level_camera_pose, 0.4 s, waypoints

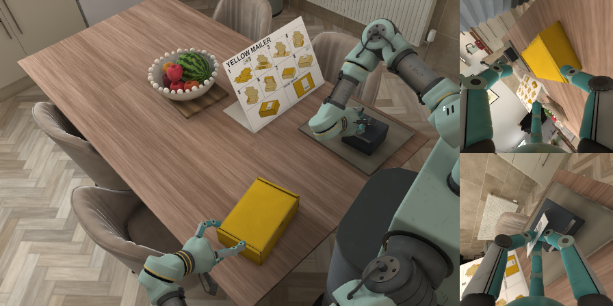R 348 965 953, 62 53 58, -39 85 -36, 0, tips 0 -9 146, 6 3 146, -6 4 146. L -100 960 518, 58 54 61, -37 84 -39, 88, tips 0 52 146, 45 -25 146, -45 -26 146. Base. Camera 1127, -7 75 66, 100 9 0
R587741488562553558461585464000t500500500i500500500m500500500 L475740380558554561463584461088t500500500i500500500m500500500 B500500500

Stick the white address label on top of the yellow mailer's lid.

R577731480545558568474581448000t500509495i487493492m511492492 L475740380558554561463584461089
